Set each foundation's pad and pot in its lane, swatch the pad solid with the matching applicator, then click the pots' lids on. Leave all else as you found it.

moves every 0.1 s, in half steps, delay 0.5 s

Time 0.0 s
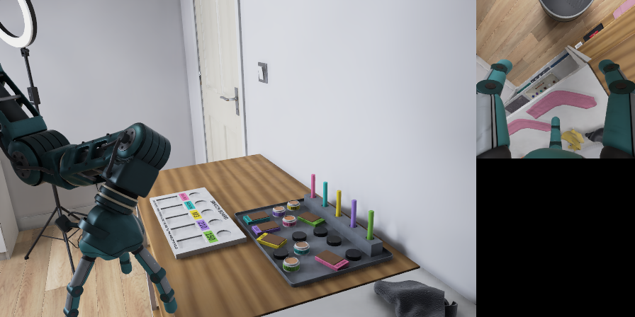C518 R450600389500600500575500567148t500416653i573542653m427542653e406553432

hold
R505500504
R515500511500502496500
R533502524498502490500
R550504539499504484500
R567504555498506479500
R577502567500506476500
R579500576500508476500
R578498580503510475500
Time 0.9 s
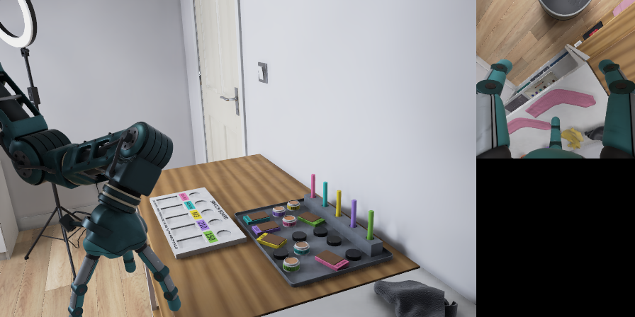C518 R453600391503600499575498566148t500416653i573542653m427542653e407553434

R573498585505510476500
R567496588506510477500
R563496593507510479500
R557494595507512479500
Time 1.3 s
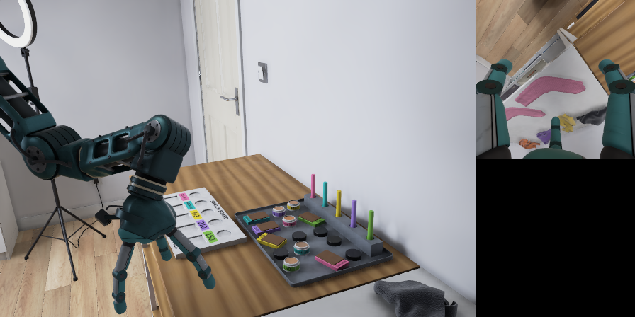C518 R467601402517599499577488563148t500416653i573542653m427542653e410553438

R552494597509514480500
R547494599511514481500
R541494603512514484500
R535492605514514484500
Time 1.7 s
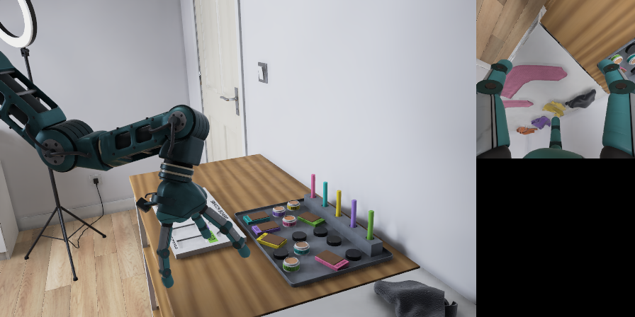C518 R482600420533594499578473556148t500416653i573542653m427542653e414552446

R530492606515514487500
R524492610516514490500
R515494611518516491500
R509494610517516492500
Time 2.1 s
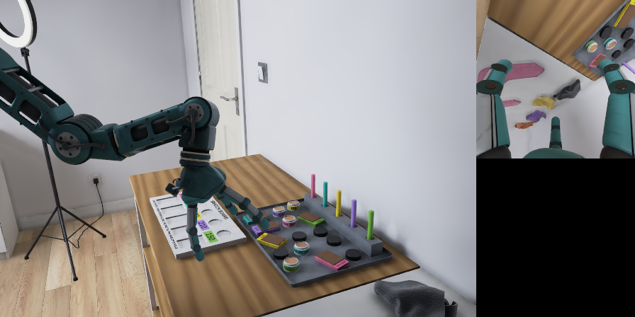C518 R494599441546589501578459546148t500416653i573542653m427542653e416551454

R502494609516516494500
R497494611517518497500
R488496611518518499500
R482496611517516501500
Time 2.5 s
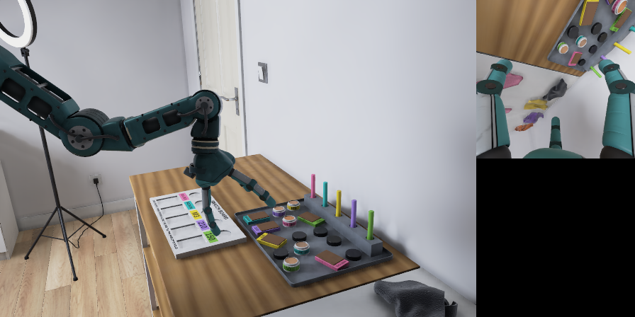C518 R500597468555583505579446530148t500416653i573542653m427542653e417550466

R475496607515516505500
R468498607516518508500
R463498604516518508500
R455498602515516509500
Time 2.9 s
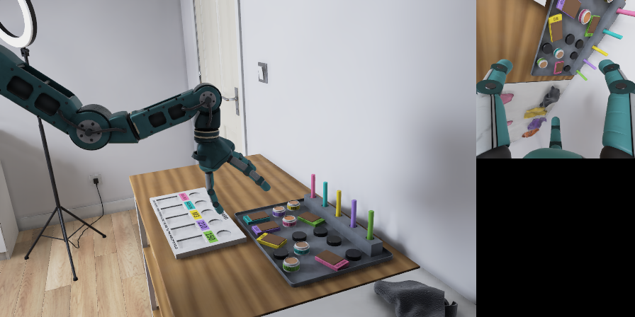C518 R500596488558581507580442515148t500416653i573542653m427542653e417549473

R449498600512516512500
R445498596511516514500
R439500593511516514500
R433500588510516516500
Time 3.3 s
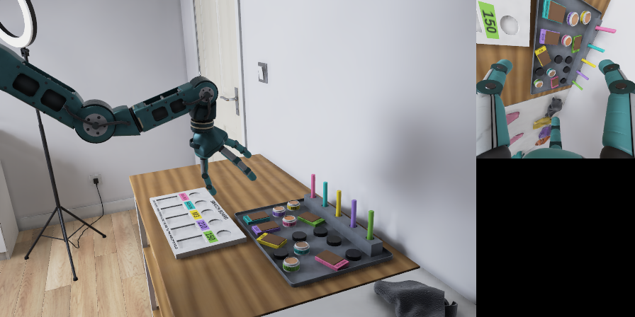C518 R494595511556583509583444498148t500416653i573542653m427542653e415548482

R427500585509514518500
R425498580507514519500
R421498576506514520500
R415498573505514522500
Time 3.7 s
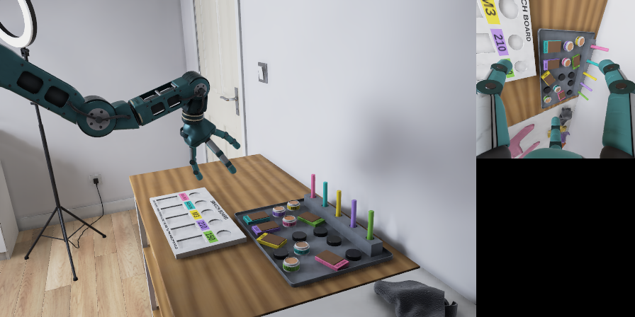C518 R483595532550586510586452483148t500416653i573542653m427542653e413547492

R413498570502512523500
R411496564501512522500
R407496558498510523500
R404496555498510523500
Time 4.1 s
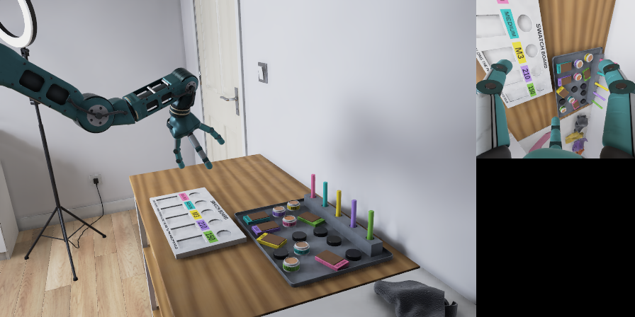C518 R465595552538592510589467469148t500416653i573542653m427542653e407547501

R402494549496510522500
R402492545495510524500
R410492538494508522500
R423492528495506520500
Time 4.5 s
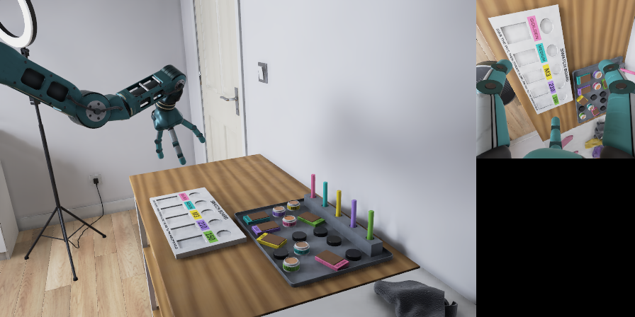C518 R445595566523597507590482461148t500416653i573542653m427542653e402546509

R445494519496504514500
R471496511498502508500
R488498503
R496498500499500502500
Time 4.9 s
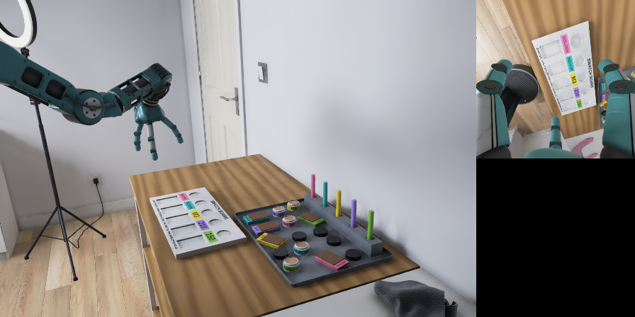C518 R427593574509600503589494456148t500416653i573542653m427542653e397545513

hold
hold
hold
B500500496
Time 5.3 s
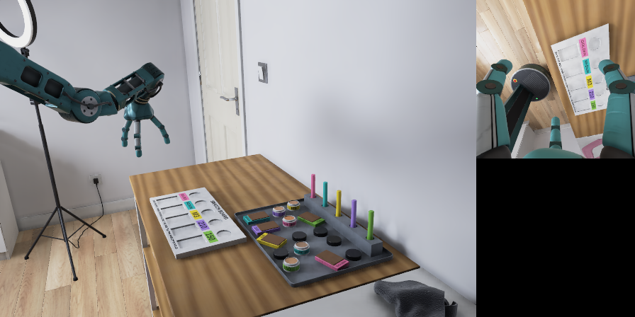C518 R416592578500600500589500454148t500416653i573542653m427542653e394545516

B500500487
B500500473
R503500497 B500500459
B500500448
R503500497 B500500438
